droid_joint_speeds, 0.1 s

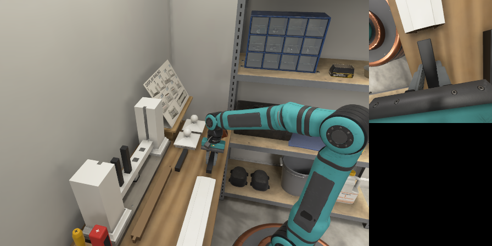R joints -10 -7 125 11 67 49, 507 118 798, -11 16 -98, 70 71 4, 26. Base. Camera -238 686 1637, 73 -41 -54, -50 -87 -1

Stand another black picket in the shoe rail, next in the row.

[-0.31, -0.06, -0.06, -0.24, -0.40, -0.04, 1.00, 0.000, 0.000, 0.00]
